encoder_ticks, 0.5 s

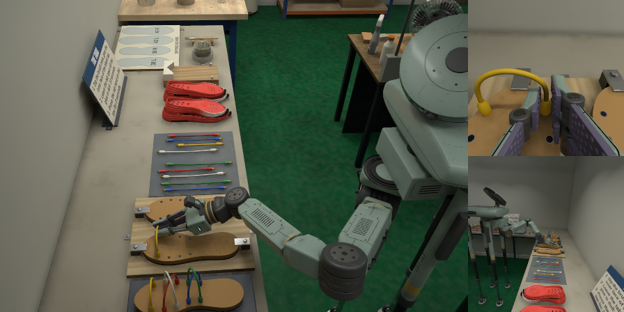R joints -59 106 99 125 -26 -59 83, 842 -21 68, 91 -2 -40, -1 -100 2, 10. Torso joints 608. Base. Camera 736 752 1027, -9 -74 -66, -99 10 3
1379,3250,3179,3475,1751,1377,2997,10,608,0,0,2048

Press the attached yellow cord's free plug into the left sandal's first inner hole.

1383,3245,3190,3468,1748,1378,2999,0,607,0,0,2048
